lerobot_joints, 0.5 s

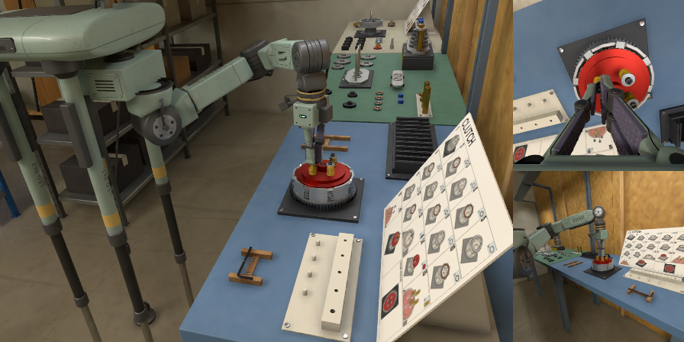R joints -54 106 73 109 69 101 138, 665 -27 134, 0 0 -100, 29 96 0, 5. Torso joints 617. Base. Camera 834 -919 605, -29 82 -49, 95 29 -8
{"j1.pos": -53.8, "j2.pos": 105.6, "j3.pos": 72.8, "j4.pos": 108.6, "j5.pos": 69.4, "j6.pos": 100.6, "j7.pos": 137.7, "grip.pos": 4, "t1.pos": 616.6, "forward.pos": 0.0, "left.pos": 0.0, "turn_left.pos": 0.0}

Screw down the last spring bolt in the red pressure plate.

{"j1.pos": -54.6, "j2.pos": 108.4, "j3.pos": 74.7, "j4.pos": 108.6, "j5.pos": 67.6, "j6.pos": 97.9, "j7.pos": 120.2, "grip.pos": 14, "t1.pos": 617.2, "forward.pos": -0.1, "left.pos": 0.0, "turn_left.pos": 0.0}
